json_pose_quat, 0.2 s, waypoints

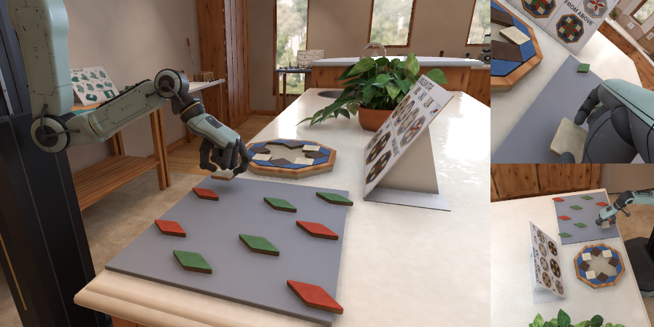R 473 34 969, 0 -1 -100, 98 -17 0, 30, tips 22 23 131, 22 89 132, 8 54 76, -14 51 68. Base. Camera 692 -722 1297, -20 91 -36, 98 20 -3
{"arm": {"position": [0.473, 0.034, 0.969], "rotation": [0.003, 0.766, 0.643, -0.005], "gripper": 0.030, "thumb": [0.022, 0.023, 0.131], "index": [0.022, 0.089, 0.132], "middle": [0.008, 0.054, 0.076], "ring": [-0.014, 0.051, 0.068]}, "base": [0.000, 0.000, 0.000]}

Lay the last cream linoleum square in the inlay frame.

{"arm": {"position": [0.485, 0.085, 0.968], "rotation": [-0.001, 0.764, 0.646, -0.001], "gripper": 0.014, "thumb": [0.022, 0.028, 0.130], "index": [0.022, 0.084, 0.131]}}
